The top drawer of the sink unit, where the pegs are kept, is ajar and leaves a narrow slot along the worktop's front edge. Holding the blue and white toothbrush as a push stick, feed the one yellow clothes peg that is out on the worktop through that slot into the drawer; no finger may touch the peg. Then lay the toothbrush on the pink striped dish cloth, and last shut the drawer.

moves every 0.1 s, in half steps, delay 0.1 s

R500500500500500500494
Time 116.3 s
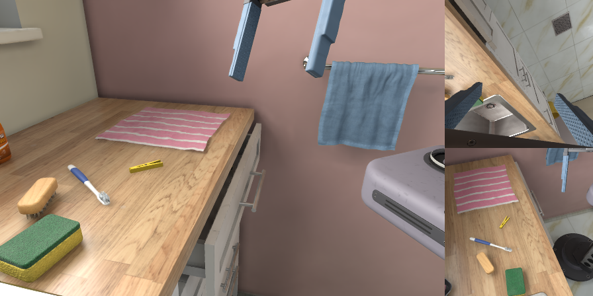C524 R517522359475586455565480426128e610467381

R502510511501498502500
R506524526507494506488
R510540543513488507500
R513554560516484510488
R513564569516482512500
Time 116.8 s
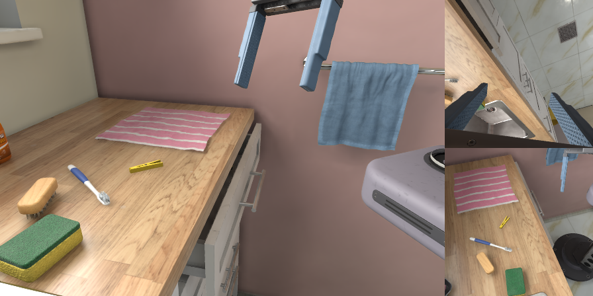C524 R519531368473588460571490431098e613467381

R516566573518482512487
R516566573520482513500
R516566573520482513488
R516568573519482515500
R514568573519482515488
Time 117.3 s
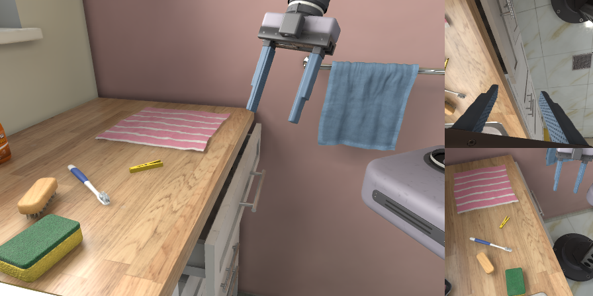C524 R523549389468590470582510444073e614467381

R514566573522482513500
R514566573522482513487
R516566573520480513500
R514564573520480513489
R512562573520482513500
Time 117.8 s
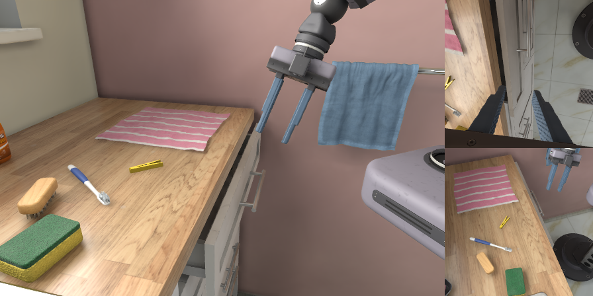C524 R527565407462590479588528461037e611467383

R513560567520484513495
R512550556516486510500
R507536541513490507500
R503520523507494504500
hold
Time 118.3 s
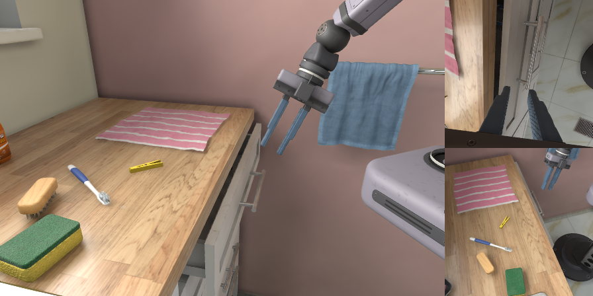C524 R530579422456589486589540477032e604468390

hold
hold
R500500500
R500506500
R498526500
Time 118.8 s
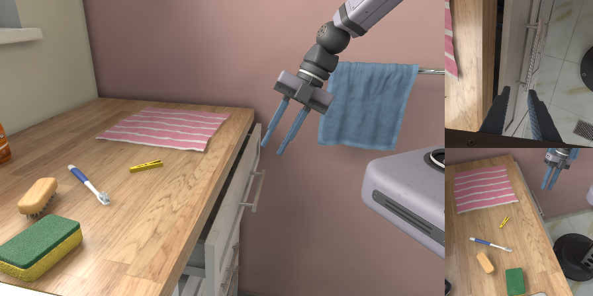C524 R530579422456589486589541478032e604468390

R494548501
R492570500
R490584500
R490580500501500502500
R488570499
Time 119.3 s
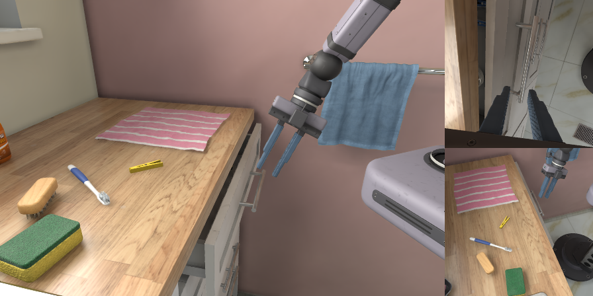C524 R528596422456589486589540478032e595471399

R486558499
R484550496
R481546495
R483540494
R497528493
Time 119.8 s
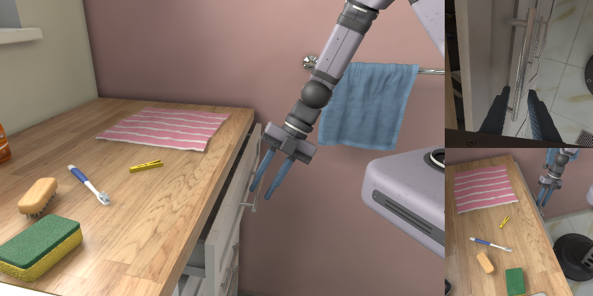C524 R524612421456589486589541478032e581480409

R514514493
R522504493
R524500493
R524502493
R518502494
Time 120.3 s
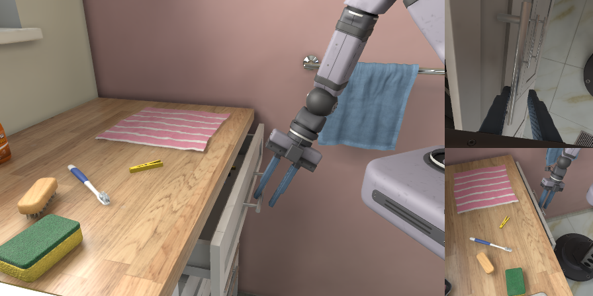C524 R529614419456589486589541478032e582480410

R513500497
R513500499
R509500498
hold
hold
